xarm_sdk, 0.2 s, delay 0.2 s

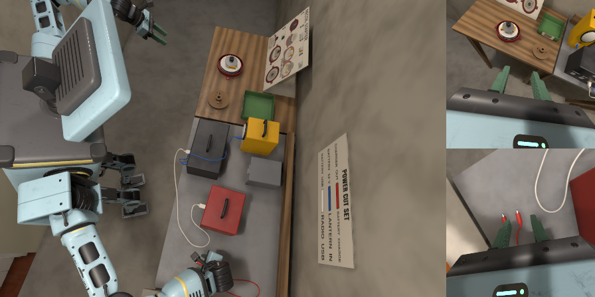R 390 -539 861, -24 20 -95, 61 79 1, 40. L 438 418 1089, 70 -14 -70, -20 -98 0, 45. Base. Camera 378 -464 1912, 20 34 -92, 96 -27 11
right.set_servo_cartesian([390.3, -538.7, 861.5, 179.2, -17.8, 142.8])
right.set_gripper_position(311)
left.set_servo_cartesian([438.4, 417.5, 1088.7, 179.9, -45.4, -11.4])
left.set_gripper_position(346)
base.move(0.0, 0.0, 0.0)

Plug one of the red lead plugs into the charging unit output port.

right.set_servo_cartesian([392.2, -543.7, 860.5, 179.2, -17.8, 144.8])
left.set_servo_cartesian([438.1, 417.6, 1088.8, 179.9, -45.4, -11.4])
base.move(0.3, -0.1, 0.0)
